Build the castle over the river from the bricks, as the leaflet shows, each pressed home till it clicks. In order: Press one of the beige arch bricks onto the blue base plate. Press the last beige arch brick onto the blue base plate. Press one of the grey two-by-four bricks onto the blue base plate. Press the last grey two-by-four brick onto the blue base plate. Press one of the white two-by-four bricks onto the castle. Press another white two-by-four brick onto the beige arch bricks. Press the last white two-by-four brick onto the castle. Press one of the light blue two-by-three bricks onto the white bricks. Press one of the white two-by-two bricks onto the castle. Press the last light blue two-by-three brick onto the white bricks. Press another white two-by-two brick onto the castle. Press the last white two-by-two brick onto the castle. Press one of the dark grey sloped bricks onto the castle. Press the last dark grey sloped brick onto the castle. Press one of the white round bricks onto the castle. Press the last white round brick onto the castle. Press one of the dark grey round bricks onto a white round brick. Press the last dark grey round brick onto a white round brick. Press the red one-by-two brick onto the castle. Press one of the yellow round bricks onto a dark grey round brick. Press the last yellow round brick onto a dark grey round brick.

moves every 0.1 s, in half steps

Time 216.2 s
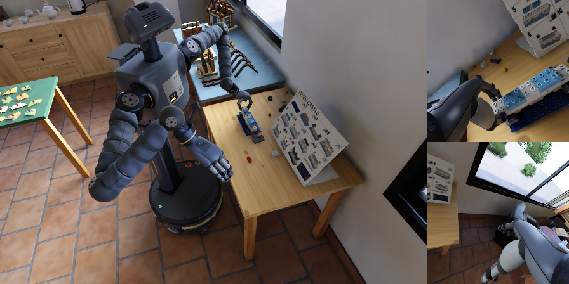C547 R486665372500600500590500455096t515488623i521606624m504606625r487607622l472604602e402661356 L528754552501600498403500474026t515476624i523435625m506435625r490457556l478458552e498656610

Lt501492499i500504499m500504499l500500499
L502502499t500501500i500499500m500499500l500500501
L501498497t500502500i500498500m500498500l500500501
L501484497t500503500i500497500m500497500
L503466493500502500500t500503500i500496500m500496500
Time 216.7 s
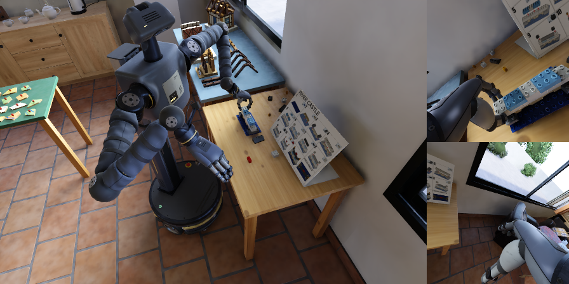C547 R486665372500600500590500455096t515488623i521606624m504606625r487607622l472604602e402661356 L528754552500600498403500474031t515478624i523433625m506432625r490457556l477458552e497655610

L512440474500514500500t500511500i500487500m500488500r500502504l501502502
L521426447500526500500i500486500m500487500r500501503l501501503
L535444412502542499500m500490500r500502507l501502505
L546474384502556499500m500495500r500501504
L552498371500564500500l500500503e568540453
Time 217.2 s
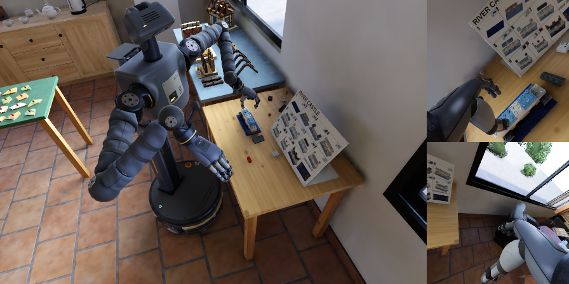C547 R486665372500600500590500455096t515488623i521606624m504606625r487607622l472604602e402661356 L536740534500600499400500504057t514489624i523418625m506418625r490459562l478461557e500656608

L552508371500564500500r500500502l500500502
L551512374500562500500
L549516373500562500500r500500502
L550514372499562498500r500500502l501500501
L552514371499564498500
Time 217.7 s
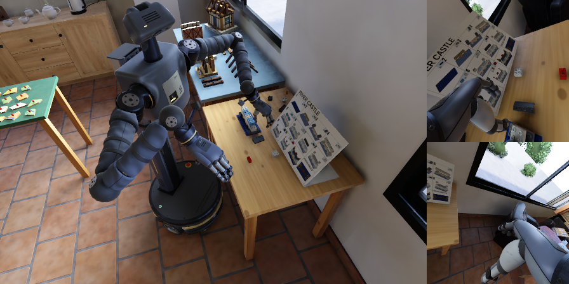C547 R486665372500600500590500455096t515488623i521606624m504606625r487607622l472604602e403661356 L548742503499600500416499554058t514490624i523418625m506417625r490460564l478461558e520665590

L550516372500564500500e568502397
L550518375499562498500r500500501e564490387
L542526394499552498500
L532538419499540498500
L521540454499524498500
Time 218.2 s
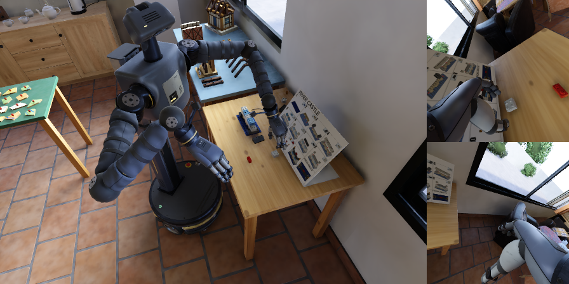C547 R486665372500600500590500455096t515488623i521606624m504606625r487607622l472604602e402661356 L561749470500600500458499591058t514490624i523418625m506417625r490460566l479460559e535664561

L510534482499510498500
L503520498
hold
hold
hold
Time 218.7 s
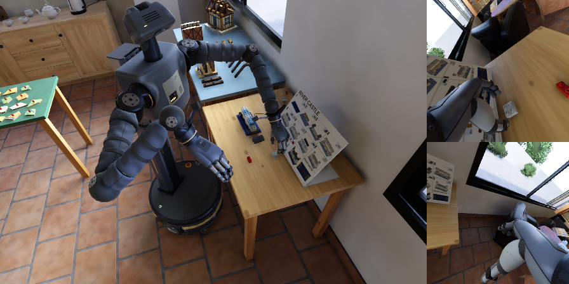C547 R486665372500600500590500455096t515488623i521606624m504606625r487607622l472604602e402661356 L562753467500600500463500593058t514490624i523418625m506417625r490460566l479460559e535666557

L498524501t501494500i500505500m500505500
L498546501
L498550501i500505500m500505500
L500540500t500496500i500505500m500505500
L501528502t500496500i500505500m500505500
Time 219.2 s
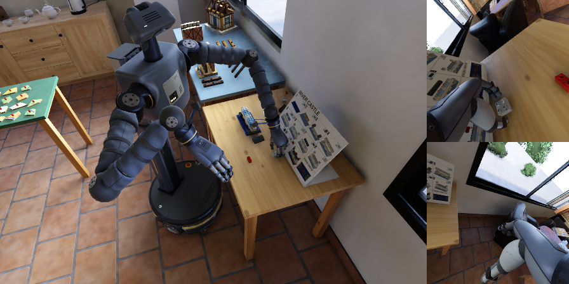C547 R487665372500600500590500455096t515488623i521606624m504606625r487607622l472604602e402661356 L562764467500600500462500593044t515483624i523425625m506424625r490460566l479460559e534672555

L500516500t500496500i500505500m500505500
L500508500t500496500i500505500m500505500
Lt500496500i500505500m500505500
Lt500496500i500505500m500505500
Lt500496500i500505500m500505500
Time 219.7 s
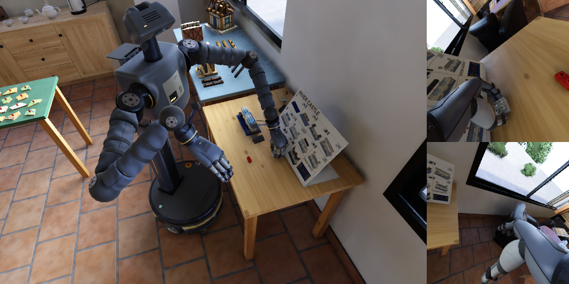C547 R486665372500600500590500455096t515488623i521606624m504606625r487607622l472604602e402661356 L562765467500600500462500593031t515478624i523432626m506432625r490460566l479460559e534673554

Lt500496500i500505500m500505500
Lt500499500i500501500m500501500
Lt500493499i500502499m500502499r500500499
Lt501487497i499505498m500504498r500500497l500500497
Lt501485496i499507498m500506497
Lr500500497
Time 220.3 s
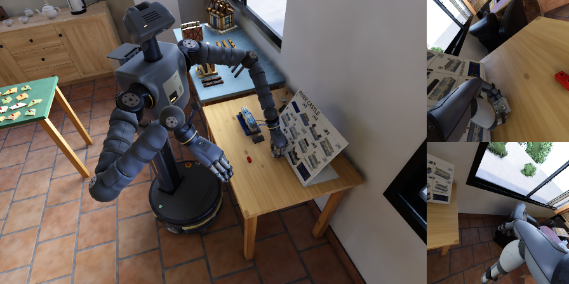C547 R486665372500600500590500455096t515488623i521606624m504606625r487607622l472604602e402661356 L562765467500600500462500593028t515476624i523434625m507433625r490460564l479460558e534673554

L498496501t501486497i499508498m499508498r500500497l501499498
L499484503l501499498
L497468507500496500500r500500497l500499498
L488454519499482503500
L480446536501468502500m500506497r499500497l500500498
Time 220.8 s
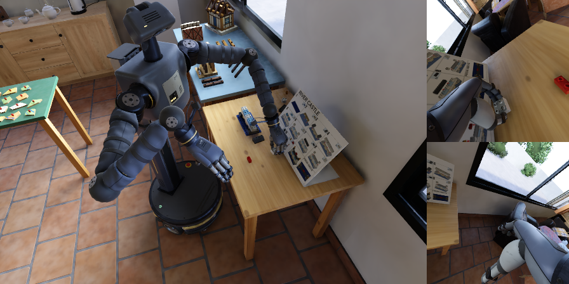C547 R487665372500600500590500455096t515488623i521606624m504606625r487607622l472604602e402661356 L561759469500600500457500590027t515476624i523434625m506434625r491460560l479459554e534671559

L473454555500454500500
L466466566500442500500t501485496r500499498l500499498e469512571
L461472574500434500500e467510565
L462470575500430500500e468508555
L461468578500428500500r500499499l500500499e472504546
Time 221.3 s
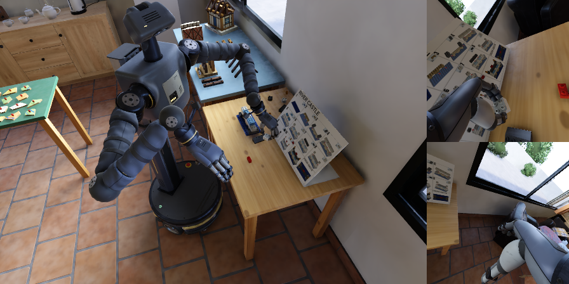C547 R486665372500600500590500455096t515488623i521606624m504606625r487607622l472604602e402661356 L552749487500600499417500556027t516476624i523434625m506434625r490459557l478458552e525674577

L459470577501428502500e477504535
L457478578501430502500e480504529
L459488577501432502500r499499499e484506519
L462498571503436501500e489508512
L467508561504446502500
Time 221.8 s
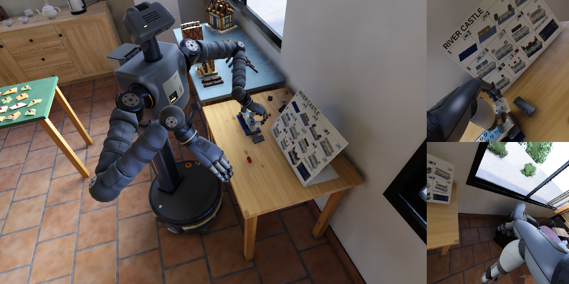C547 R486665372500600500590500455096t515488623i521606624m504606625r487607622l472604602e403661356 L542743507501600499400501495027t515476624i523434625m506434625r490458556l478458551e520675585

L477516543502462503500
L487520525501478502500
L495514510
L497506502501498502500
hold
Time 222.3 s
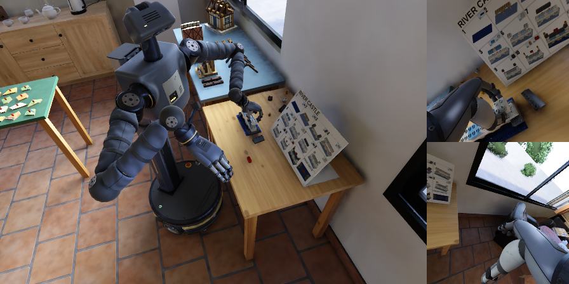C547 R486665372500600500590500455096t515488623i521606624m504606625r487607622l472604602e402661356 L538746514500600499403500476027t515476624i523434625m506434625r490457556l478458551e518677586

hold
L498504497
L499510494
L498518497
L498522501
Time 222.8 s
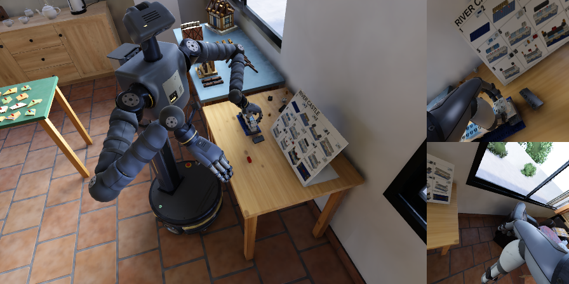C547 R486665372500600500590500455096t515488623i521606624m504606625r487607622l472604602e402661356 L538748513499600500403499476027t515476624i523434625m506434625r490457556l478458551e519678585

L499524503
L499522506
L498516504
L501510502
hold
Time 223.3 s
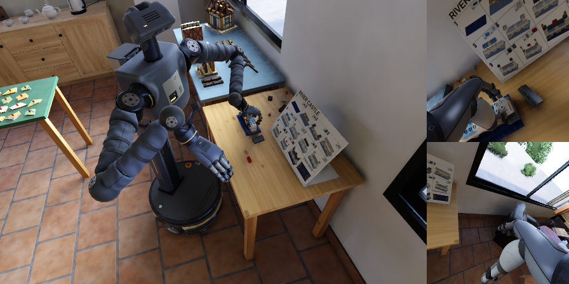C547 R486665372500600500590500455096t515488623i521606624m504606625r487607622l472604602e402661356 L538753514499600500403499476027t515476624i523434625m506434625r490457556l478458551e518680585

L500502500500498500500
hold
L500502500500500500500
hold
L500500500
L501498502
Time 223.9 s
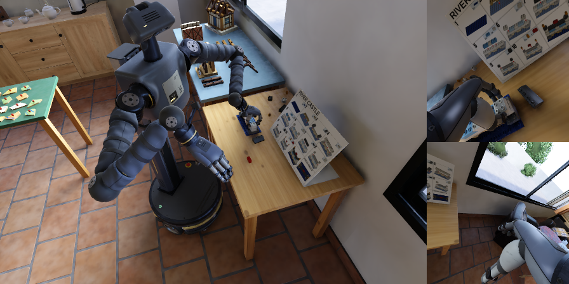C547 R486665372500600500590500455096t515488623i521606624m504606625r487607622l472604602e402661356 L538753514500600500403500475027t515476624i523434625m506434625r490457556l478458551e518680584

hold
hold
L500502500
L500504500
L500504500
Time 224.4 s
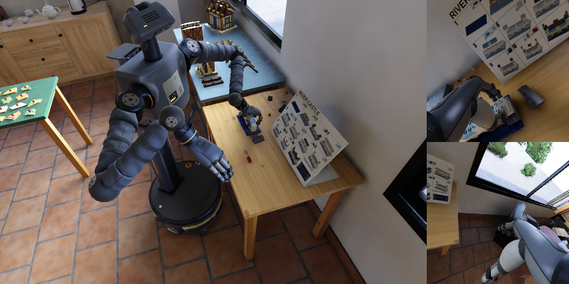C547 R486665372500600500590500455096t515488623i521606624m504606625r487607622l472604602e402661356 L538753514500600500403500475027t515476624i523434625m506434625r490457556l478458551e518680585

hold
hold
L500510500t501477494i499511497m500509497
L500518500t502472491i499514496m500512496
L498522501t502471491
L498526501i498514496m499512496
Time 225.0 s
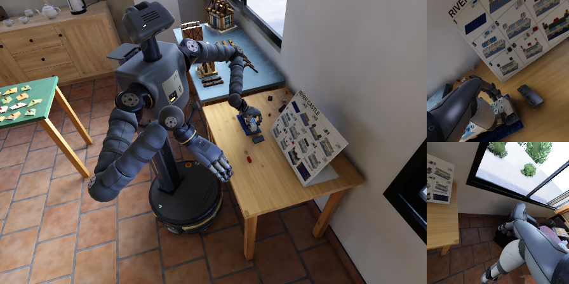C547 R486665372500600500590500455096t515488623i521606624m504606625r487607622l472604602e402660356 L538755514500600499403500475026t515476624i524435625m507435624r490457556l478458551e518681584

L500524500
hold
L499514503
L499506503
hold
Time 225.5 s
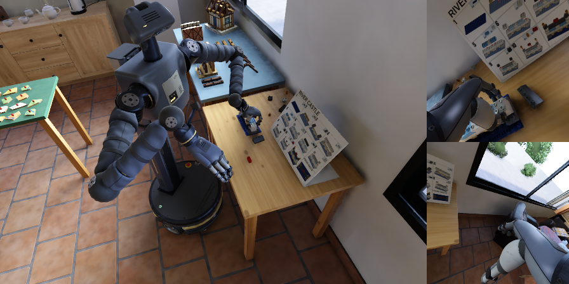C547 R486665372500600500590500455096t515488623i521606624m504606625r487607622l472604602e402661356 L538754514500600499403500475026t515476624i523435625m506435625r490457556l478458551e517681584

L498506501
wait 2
L500504500t502478494i499511497m500510497
L500502500t501492499i500504499m500503499
Lt500501500i500499500m500499500
L500498500t500502500i500498500m500498500
L500486500498502501500t500503500i500497500m500497500e504488502
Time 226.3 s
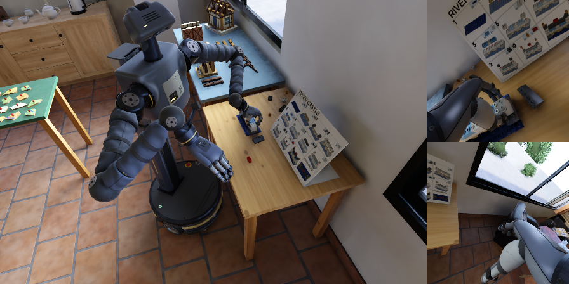C547 R486665372500600500590500455096t515488623i521606624m504606625r487607622l472604602e402661356 L538754514500600499403500476031t515478624i524433626m506433625r490457556l478458551e518681584

L502468499498506501500t500503500i500496500m500496500e504478510
L510440496500522500500t500510500i500487500m500488500r500500503l501502502e500460523
L520422495500540500500t500517500i500480500m500481500r500501504l501502505e493442537
L526424493500556500500t500523500i500475500m500475500r500502507l500501504
L531438493500564500500t500519500i500480500m500479500r500500504l500501503
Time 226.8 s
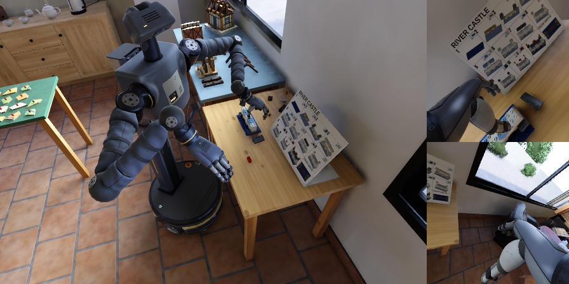C547 R486665372500600500590500455096t515488623i521606624m504606625r487607622l472604602e402661356 L543737512499600500400499509077t515500625i524407626m506408626r490459562l478460555e516669592

L530450488500568500500r500500503l500500502
L525460484500570500500r500500502
L519470477500570500500r500500502l501500502
L511478468498570501500r500500502
L501488460497568499500l500500502
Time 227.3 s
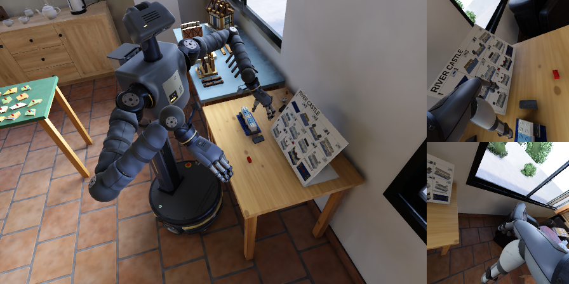C547 R486665372500600500590500455096t515488623i521606624m504606625r487607622l472604602e402661356 L547729507499600500422499562092t515507625i524400626m506400625r490459564l479461558e512660599

L492498453499568498500r500501501l500500502
L487506452500566500500r500501501
L484508456500564500500e529500470
L486510466500560500500e527496471
L489508479500558500500
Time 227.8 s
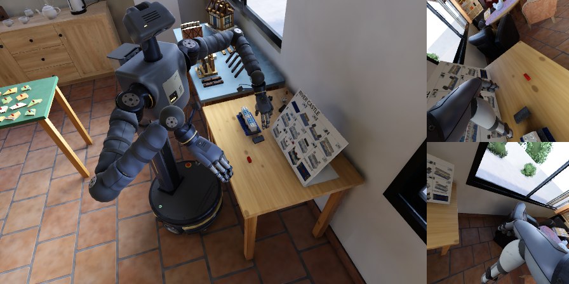C547 R486665372500600500590500455096t515488623i521606624m504606625r487607622l472604602e402661356 L544730495499600501476499597092t515507625i524400626m506400625r490460566l478461560e518660592

L492506486500556500500
L493506493500556500500
L495504496500560500500
L496504500498564501500
L499506506498568501500
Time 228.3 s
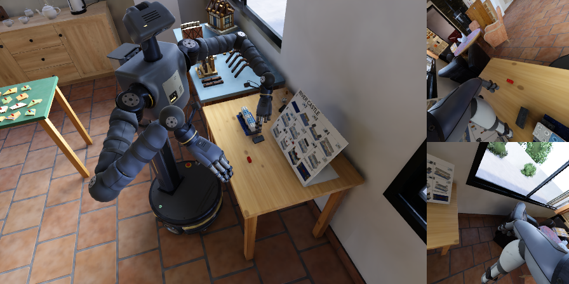C547 R486665372500600500590500455096t515488623i521606624m504606625r487607622l472604602e402660356 L543731494499600501531500595092t515507625i524400626m506400625r490460566l478461560e523662586

L499506510499570498500
L499510510499570498500
L500520512500568500500e525512454
L502538511500568500500e526516446
L502556511500566500500e522526441
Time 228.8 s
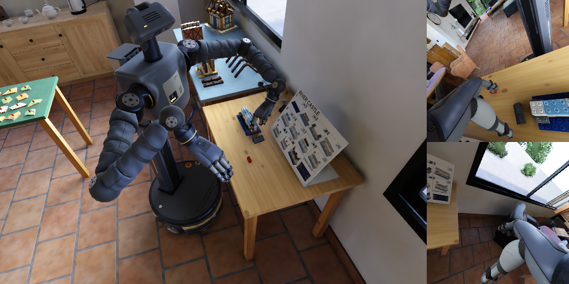C547 R486665372500600500590500455096t515488623i521606624m504606625r487607622l472604602e403661356 L543738496500600500582500558092t515507625i524400626m506400625r490460566l478461560e529666575

L499574510500552500500e516534446
L500584507500534500500
L500568504500518500500
L500544500
L500520500
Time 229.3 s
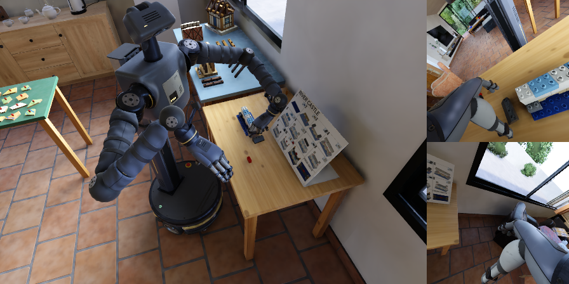C547 R487665372500600500590500455096t515488623i521606624m504606625r487607622l472604602e402661356 L543754497499600500592501538092t515507625i524400626m506400625r490460566l478461560e531675564

hold
hold
hold
L500506500t500497500i500504500m500505500
L500514500501500497500
L500524500t500497500m500505500
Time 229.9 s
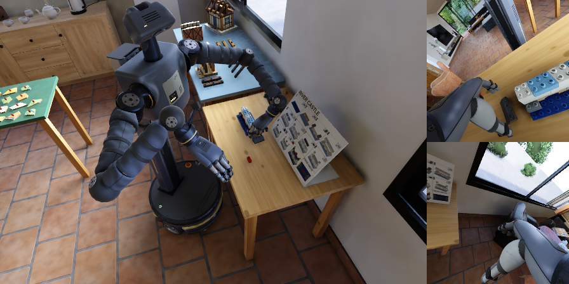C547 R486665372500600500590500455096t515488623i521606624m504606625r487607622l472604602e402661356 L543755498500600500592500538087t515505625i524403626m506402625r490460566l478461560e530676564

L500532500t500497500i500503500m500505500
L500536500t500497500i500503500m500505500
L500534500t500497500i500503500m500505500
L500526500t500497500i500503500m500505500
L500518500i500503500m500505500
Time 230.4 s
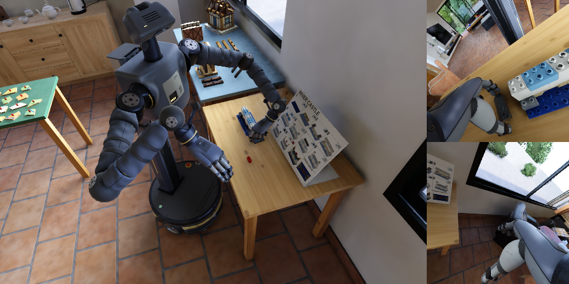C547 R486665372500600500590500455096t515488623i521606624m504606625r487607622l472604602e402661356 L543764498500600500592499538075t515499625i524408626m506411625r490460566l478461560e530680561

L500508500t500497500i500503500m500505500
Li500503500m500505500
Lt500498500i500503500m500505500
Lt500498500i500503500m500505500
Li500503500m500505500
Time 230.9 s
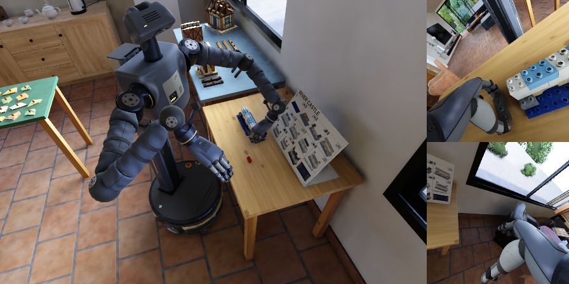C547 R486665372500600500590500455096t515488623i521606624m504606625r487607622l472604602e402661356 L543766498501600500592499538066t515496625i524413626m506419625r490460566l478461560e530681561

Lt500498500i500503500m500505500
Lt500503500i500503500m500499500
Li500503500m500499500
Li500504500
Lt500502500i500504500
Li500504500
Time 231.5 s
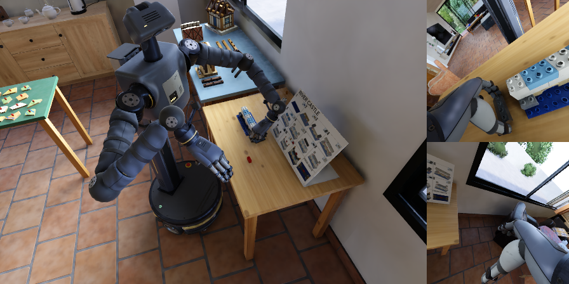C547 R486665372500600500590500455096t515488623i521606624m504606625r487607622l472604602e402661356 L543765498501600500592499538066t515499625i524419626m506419626r490460566l478461560e530681561

Lt500502500i500505500
Li500505500
Lt500502500i500506500
Li500506500
Li500501500m500501500
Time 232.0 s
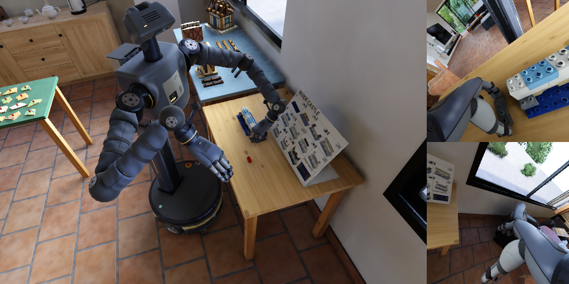C547 R486665372500600500590500455096t515488623i521606624m504606625r487607622l472604602e402661356 L543765498501600500592499538066t515503625i524426626m506419626r490460566l478461560e530681561

Lt501492501i500502499m500504499r500500499l501500499
Lt501485502i500504499m500506499r500500497l501500497
Lt501484501i499506498m500507498
Lt500488501i499508499m500504499r500500497l501500497
L501490502t501488500i499510498m500504499r500500497l501500497
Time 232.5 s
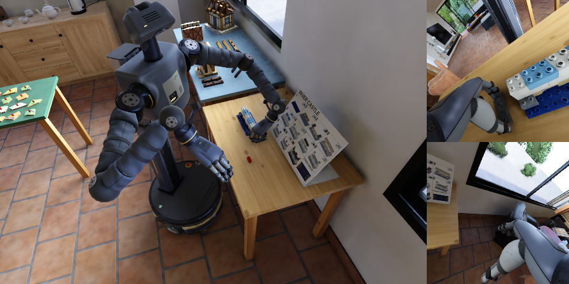C547 R486665372500600500590500455096t515488623i521606624m504606625r487607622l472604602e402661356 L543765498501600500592499538060t515499625i524425625m506424624r490460562l479461556e530681561

L502476503e505482508
L516456514500486500500r500500497l500500498e502470529
L532440532500468500500r500499497l500500498e495464553
L545444550498452501500e484466569
L549462559498442501500r500499498l500499498e476472571
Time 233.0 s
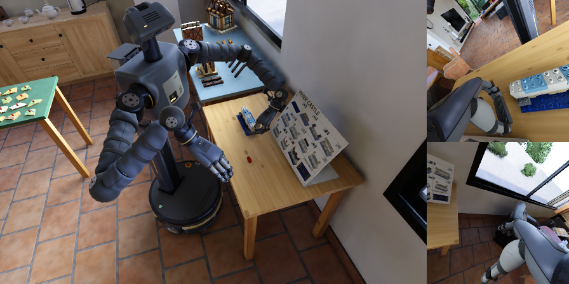C547 R486665372500600500590500455096t515488623i521606624m504606625r487607622l472604602e403661356 L551753506501600500579500561060t515499625i524425625m506424624r490459558l479461553e529673571

L541470559500436500500
L527470554500436500500
L505466546500436500500r500499499l500499499
L485466540500436500500
L466472533500436500500
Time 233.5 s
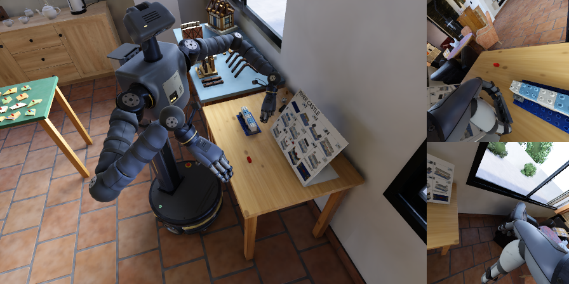C547 R486665372500600500590500455096t515488623i521606624m504606625r487607622l472604602e402661356 L553745519500600501530499595060t515499625i524425625m506424624r490458557l478459551e517665592

L449480527500436500500r499499499l500499499
L436490518500442500500
L435496512498450501500
L443504507498460501500
L455508504498468501500
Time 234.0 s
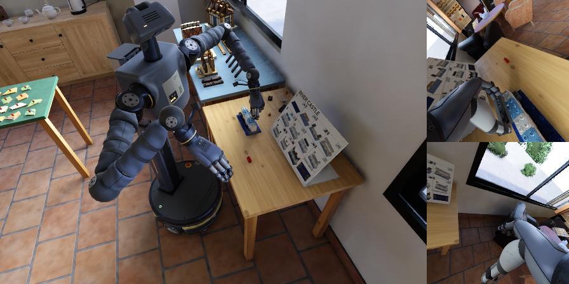C547 R486665372500600500590500455096t515488623i521606624m504606625r487607622l472604602e403661356 L538743523500600500484500599059t515499625i524425625m506424624r490458556l478458551e503656606

L471512502498478501500
L484514501500488500500
L494510501
hold
hold
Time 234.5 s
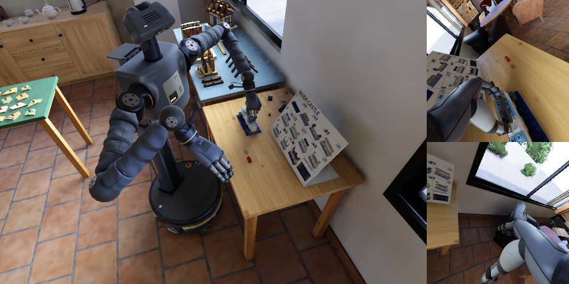C547 R486665372500600500590500455096t515488623i521606624m504606625r487607622l472604602e402661356 L534745523500600500476500597059t515499625i524425625m506424624r490458556l478458551e501656608

L499508498500498504500
L499518498503496508500
L499518498
L500512500
L500506500
